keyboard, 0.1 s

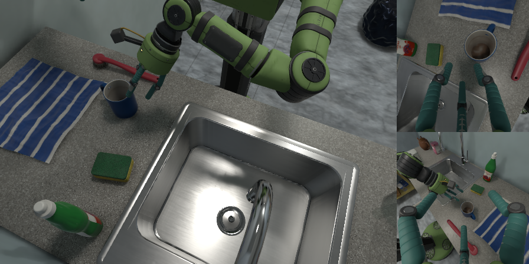R -256 326 516, 39 50 -77, -70 -39 -60, 102. L -151 520 396, -53 82 -22, -37 1 93, 48. Camera 1572, 1 89 46, 100 -1 0

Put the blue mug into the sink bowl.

L> a1 r1 w1 z3
